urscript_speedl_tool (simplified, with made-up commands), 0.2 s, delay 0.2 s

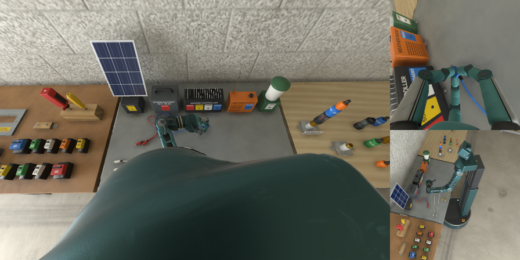R 59 708 369, 70 69 19, -66 73 -18, 6, tips 0 -9 150, 11 6 151, -10 6 151. Base. Head -25 64. Camera 752, 0 90 44, 100 0 0

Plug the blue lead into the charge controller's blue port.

speedl(in_tool([0.021, -0.009, 0.006, 0.00, 0.03, 0.03]), a=5)
rq_move(255)
set_thumb([0.000, 0.022, -0.015])
set_index([-0.037, -0.011, -0.032])
set_middle([0.030, -0.018, -0.030])
set_base([0.000, 0.000, 0.00])
set_head([0.00, 0.00])
